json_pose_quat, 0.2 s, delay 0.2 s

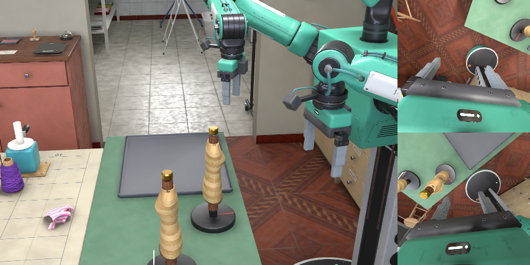R 473 -54 1191, -1 0 -100, -63 -77 0, 70. L 431 417 1227, 0 0 -100, 0 -100 0, 110. Base. Camera 906 1199 1714, -23 -87 -44, -97 26 -1
{"right": {"position": [0.473, -0.054, 1.191], "rotation": [0.000, -0.942, 0.336, 0.005], "gripper": 0.070}, "left": {"position": [0.431, 0.417, 1.227], "rotation": [0.001, 1.000, 0.000, -0.001], "gripper": 0.110}, "base": [0.000, 0.000, 0.000]}

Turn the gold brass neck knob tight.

{"done": true}
